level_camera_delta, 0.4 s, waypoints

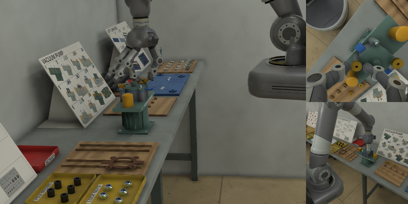R -51 351 1594, 0 100 0, -89 0 -46, 27, tips 0 -26 176, 30 125 157, 0 24 178, -30 124 157. Base. Camera 541, -2 27 96, 100 6 0

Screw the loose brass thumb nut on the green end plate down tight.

R501502500500404500501i500500500m500500501r500500501 B500500500
